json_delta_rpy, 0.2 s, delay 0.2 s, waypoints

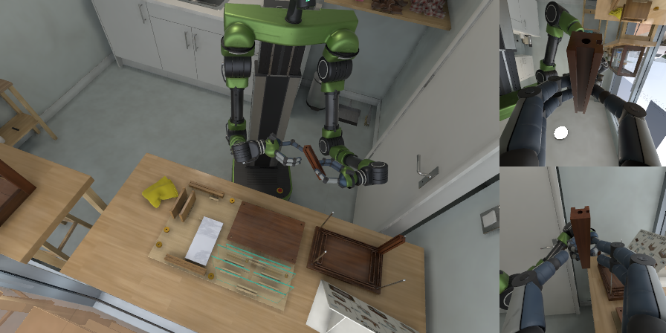R 488 35 1195, 38 92 8, 92 -38 0, 42, tips 0 -30 146, 12 29 146, -12 29 146. L 526 121 1160, -43 -90 -9, 90 -43 0, 20, tips 0 18 144, 12 -19 146, -12 -19 146. Base. Camera 1104 -230 2038, -55 6 -83, 2 100 6

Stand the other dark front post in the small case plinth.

{"right": {"position": {"x": 10.4, "y": 19.8, "z": 0.0}, "thumb": {"thumb_x": 0.0, "thumb_y": -0.1, "thumb_z": -0.4}, "index": {"index_x": 0.0, "index_y": 0.6, "index_z": 0.4}, "middle": {"middle_x": 0.0, "middle_y": 0.6, "middle_z": 0.4}}, "left": {"position": {"x": -0.3, "y": -1.2, "z": -0.1}, "rotation": {"roll": 0.0, "pitch": 0.5, "yaw": 0.2}, "grip": 0.04, "thumb": {"thumb_x": 0.0, "thumb_y": -23.0, "thumb_z": -11.0}, "index": {"index_x": 0.0, "index_y": 20.5, "index_z": -7.9}, "middle": {"middle_x": 0.0, "middle_y": 21.5, "middle_z": -8.9}}, "base": {"forward": 0.0, "left": 0.1, "turn_left": 0.0}}
